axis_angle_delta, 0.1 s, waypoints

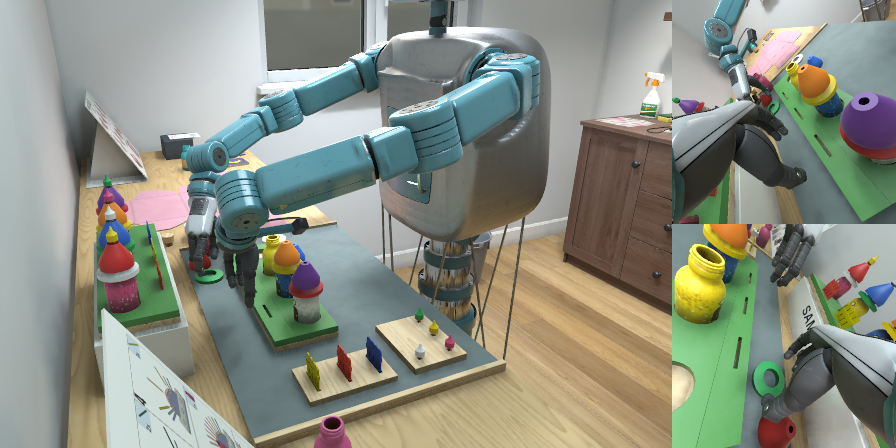R 612 13 42, 0 0 -100, 50 86 0, 43, tips 16 7 120, 16 86 120, 6 44 74. L 587 227 85, 0 0 -100, 0 100 0, 59, tips 15 -10 124, 21 -84 125, 4 -85 125. Base. Camera 753 1012 520, -37 -85 -37, -92 40 -1

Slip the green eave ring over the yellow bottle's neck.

right position: 0.0 0.0 -1.8; rotation: -0.15 -0.48 -0.86 0.6; gripper: 4.3; thumb: -0.1 0.0 0.0; index: -0.1 0.0 -0.1; middle: 0.0 0.0 0.0
left position: 0.0 0.0 0.0; gripper: 6.0; thumb: 0.0 0.0 0.0; index: 0.0 0.0 0.0; middle: 0.0 0.0 0.0
base: 0.0 0.0 0.0
